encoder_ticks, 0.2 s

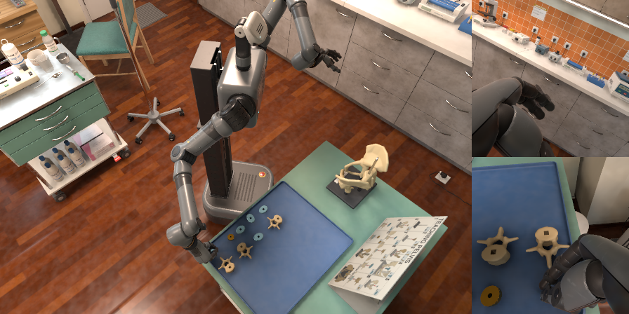R joints -49 23 65 98 80 -81 9, 40 -645 43, 25 55 -79, 49 -78 -39, 0, tips 16 42 123, 24 53 125, 6 44 69, -13 41 61. L joints -42 136 64 137 -116 100 7, 457 239 355, 86 2 -51, 3 -100 0, 72, tips 17 -2 123, 28 -91 124, 6 -90 125, -17 -91 121. Torso joints 661. Base. Camera 268 -1070 1389, -14 55 -82, 98 20 -3
1486,2308,2789,3160,2959,1128,2152,0,16,42,123,24,53,125,6,44,69,-13,41,61,1569,3592,2776,3601,724,3184,2126,72,17,-2,123,28,-91,124,6,-90,125,-17,-91,121,661,0,0,2048

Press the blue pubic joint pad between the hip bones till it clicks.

1490,2307,2784,3154,2955,1133,2147,0,17,47,123,24,50,124,6,44,69,-13,41,61,1569,3592,2776,3601,723,3184,2126,72,17,-3,123,27,-91,124,6,-91,125,-17,-91,121,661,0,0,2048
